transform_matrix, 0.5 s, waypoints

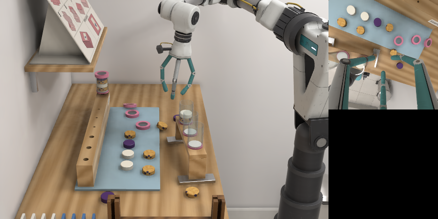R 411 -295 190, 12 -5 -99, -28 -96 2, 56, tips 0 -35 199, 30 17 200, -30 17 200. Base. Camera 685 1235 868, -14 -89 -43, -99 15 1
matrix: 0.954 -0.278 0.116 0.411 -0.273 -0.960 -0.054 -0.295 0.126 0.019 -0.992 0.190; gripper: 0.056; thumb: 0.000 -0.035 0.199; index: 0.030 0.017 0.200; middle: -0.030 0.017 0.200
base: 0.000 0.000 0.000

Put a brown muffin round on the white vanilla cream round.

matrix: 0.891 0.310 0.333 0.440 0.343 -0.938 -0.046 -0.365 0.298 0.155 -0.942 0.062; thumb: 0.000 -0.034 0.199
